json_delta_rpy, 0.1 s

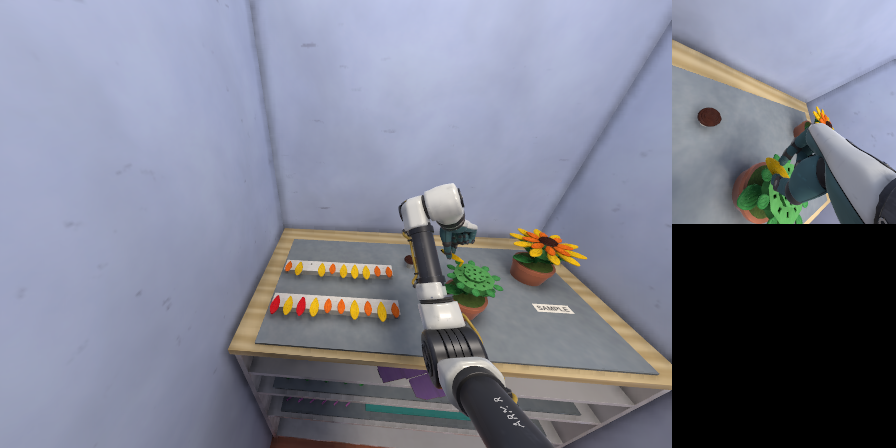R 538 -440 200, -19 -15 -97, 60 -80 1, 6, tips 16 31 124, 16 61 125, 6 44 66, -10 42 59, -22 40 54. Base. Head -10 31. Camera 100 -20 626, 82 -15 -55, -17 -99 0

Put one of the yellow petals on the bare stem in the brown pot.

{"arm": {"position": {"x": -0.6, "y": 0.1, "z": -2.1}, "rotation": {"roll": 0.0, "pitch": 0.0, "yaw": 0.5}, "grip": 0.00}}
